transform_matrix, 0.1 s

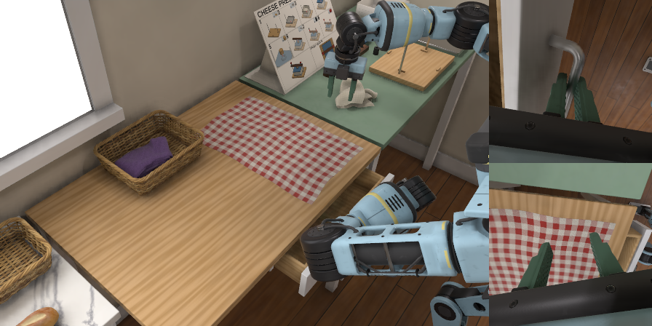R 613 -179 950, 0 -2 -100, -94 -33 1, 50. L 350 36 724, 36 1 -93, -93 -1 -36, 12. Base. Camera 121 850 1687, 47 -56 -68, -77 -64 0
right matrix: 0.331 -0.943 -0.003 0.613 -0.943 -0.331 -0.019 -0.179 0.017 0.009 -1.000 0.950; gripper: 0.050
left matrix: 0.014 -0.931 0.364 0.350 -1.000 -0.009 0.014 0.036 -0.010 -0.364 -0.931 0.724; gripper: 0.012
base: 0.000 0.000 0.000

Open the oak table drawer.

right matrix: 0.215 -0.977 -0.006 0.613 -0.977 -0.215 -0.008 -0.180 0.007 0.007 -1.000 0.951
left matrix: 0.018 -0.942 0.336 0.299 -1.000 -0.015 0.013 0.034 -0.007 -0.336 -0.942 0.723; gripper: 0.000
